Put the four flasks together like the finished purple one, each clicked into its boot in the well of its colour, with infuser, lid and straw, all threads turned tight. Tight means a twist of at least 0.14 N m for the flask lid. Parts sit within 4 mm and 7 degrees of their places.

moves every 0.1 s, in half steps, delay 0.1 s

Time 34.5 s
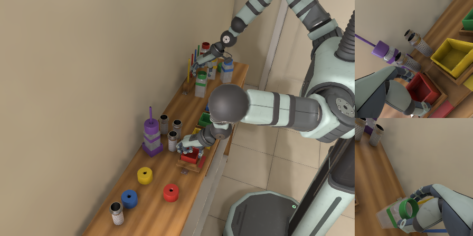C543 R529692527500600500400500504049t513509605i520570606m505569605r492534555e593585525 L514710426500600500593500464055t512495604i520428605m505428605r492463547e528607374

Rt500504500i500495500m500495500 L502492500i500499500m500499500
Rt500504500i500495500m500495500 L502480500t500501500i500499500m500499500
Rt500504500i500495500m500495500 L502468500t500503500i500497500m500497500
Rt500499500i500494500m500499500 L504474500t500507500i500494500m500494500r500501502
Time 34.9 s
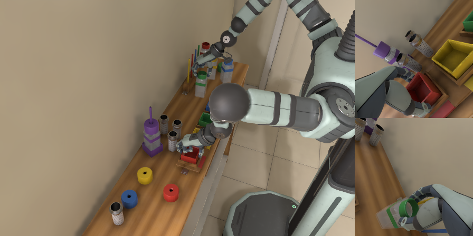C543 R529692527500600500400500504039t513512605i520564606m505564606r492534555e593585525 L514708426500600500593500464058t512496604i520426605m505426605r492463547e529604373

Ri500494500 Lt500507500i500493500m500493500r500501504
Rt500505499i500497499m500497499 Lt500504500r500501504
Rt501518497i499494498m500492498r500500498 L500500500r500501505
Rt502523495i499492498m500490497 Lr500501504
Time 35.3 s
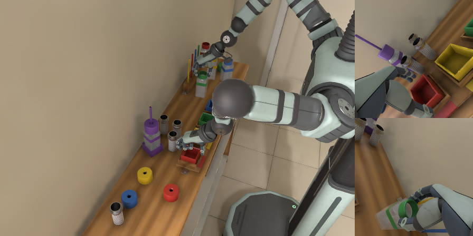C543 R529692527500600500400500504038t513512605i520561606m505562605r492534555e593585525 L514705426500600500593500464071t512503604i520419605m505419605r492465551e529603373

Rt502521496r500500497 Lr500501504
Rt501521496i499490498m500489497
Rr500500498
Rt501522495i499489498r500500498
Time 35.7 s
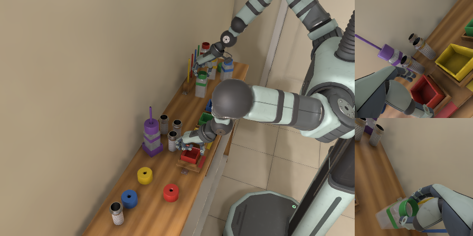C543 R529692527500600500400500504035t513514605i520561605m506562605r492534552e593585525 L514705426500600500593500464072t512503604i520419605m505419605r492466555e529603373

Rr500500498
Rm499488496r500500498
Rt502523494i499489497r500500498
R502496500t502524494r500501498 L502494500500502500500t500498500i500501500m500502500
R502486500498498500500t502525494i498488497r500501498 L504466500500516500500t500494500i500505500m500505500
R502474496m500487496 L502440500500532500500t500491500i500508500m500508500e528474432
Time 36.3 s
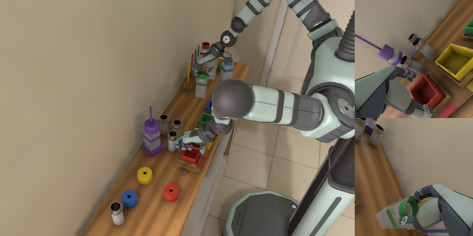C543 R529692527500600500400500503035t513514604i520561605m505562605r492534549e594584525 L514704426501600500592499462070t512502604i520420606m505420605r492466555e531601370

R504462482t502526493r500501499 L488432510500546500500t500495500i500510500m500505500e532482422
R502452464502502500500 L468438524500556500500t500495500i500504500m500505500e526492440
R498444438502504500500t502528492i499487496m499486495r500501499 L444456540500562500500t500498500i500499500m500502500e508504478
R498444416500504500500 L430474550500562500500t500492500i500502500m500504500
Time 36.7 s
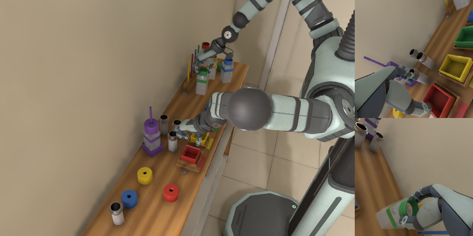C543 R529683522500600500400500504035t513514605i520561605m505562605r492536547e596577518 L509691430500600500573499432054t513494604i520428606m505427605r492466555e536599358

R500456400500504500500 L438494544500550502500t500499500i500501500m500501500
R505470392500506500500 L458506532500534502500t500498500i500501500m500502500
R511486388500506500500 L484506516500516500500t501488499i500506500m500507499r500500499
R515496388500504500500 L500500504t500499500i500501500m500501500r500501500
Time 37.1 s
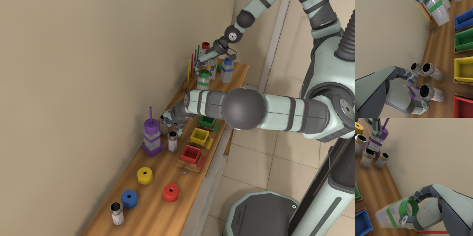C543 R528675500500600500400500508035t513514604i520561605m504562605r492536547e596569501 L497690438500600499548499412049t513491604i520429606m505429605r492466555e533601363

R517504390500504500500 L504498500t500502500
R518506398 Lr500500501
R512506424498502500500e488508458 Lm500499500
R508506450498502500500e486510488
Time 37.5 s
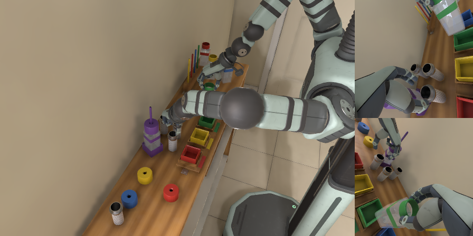C543 R531676476500600500400500510035t513514605i520561605m504562605r492536547e594569486 L497690438500600500547500412047t513490604i520430606m505430605r492466555e533601364

R506504480e490508502 Lt500501500
R504500496e494504502
R504498500e498502502
Re498502502
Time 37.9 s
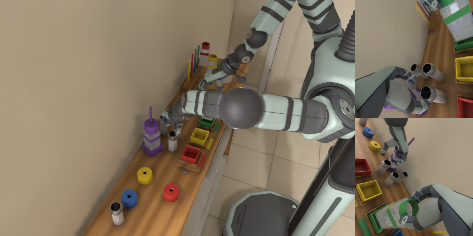C543 R532676472500600499401500511035t513514605i520561605m504562605r492536547e593569486 L497690438500600500547500412048t512491604i520430606m505430605r492466556e533601364

hold
hold
R500504502504502500500e490508498
R500508502506504500500e486512494
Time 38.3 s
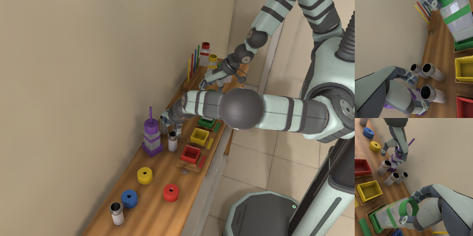C543 R532676472500600500401500511035t513514605i520561605m504562605r492536547e592570486 L497690438500600500547500412048t512491604i520430606m505430605r492466556e533601364

Re490508496
R502500500
hold
hold
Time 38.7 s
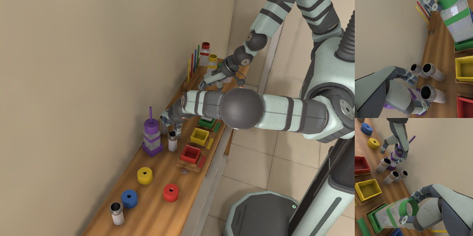C543 R531678472500600502401500512035t513514605i520561605m504562605r492536547e591571485 L497690438500600500547500412048t512491604i520430606m505430605r492466556e533601364

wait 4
R504498502
hold
hold
hold
R502502500 L504510500t500498500i500503500m500503500
